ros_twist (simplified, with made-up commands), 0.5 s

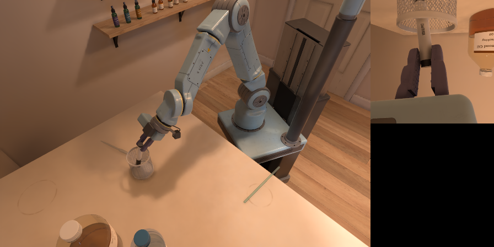R 589 191 137, 72 13 -68, -32 93 -16, 16. Base. Camera 556 674 718, -16 -67 -72, -95 30 -6

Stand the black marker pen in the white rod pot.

twist: {linear: {x: 0.004, y: -0.002, z: -0.014}, angular: {x: 0.00, y: 0.00, z: 0.00}}
gripper: {position: 0.010}
cmd_vel: {linear: {x: 0.000, y: 0.000}, angular: {z: 0.000}}
